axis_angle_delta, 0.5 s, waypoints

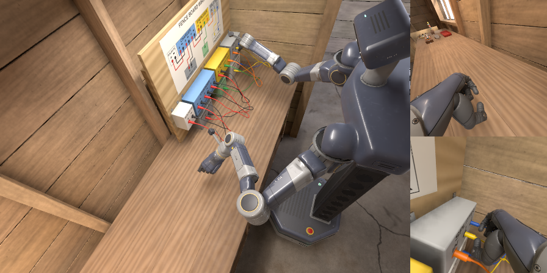R 682 -563 215, 44 -23 -87, -1 -97 26, 8, tips 17 31 106, 18 63 108, 7 43 74, -10 40 66, -22 39 59. L 554 278 114, 42 -13 -90, -30 -95 0, 10, tips 18 -29 106, 17 -65 108, 7 -43 74, -10 -40 66, -21 -39 59. Base. Camera 202 652 1047, 37 -46 -81, -89 -43 -16

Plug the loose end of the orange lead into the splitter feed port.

right position: -0.2 -1.3 -3.1; rotation: -0.45 -0.89 -0.04 0.1; gripper: 0.8; thumb: 0.0 0.0 0.0; index: 0.0 0.0 0.0; middle: 0.0 0.0 0.0; ring: 0.0 0.0 0.0; little: 0.0 0.0 0.0
left position: 0.0 0.0 0.0; gripper: 1.0; thumb: 0.0 0.0 0.0; index: 0.0 0.0 0.0; middle: 0.0 0.0 0.0; ring: 0.0 0.0 -0.1; little: 0.0 0.0 -0.1
base: 0.0 0.0 0.0
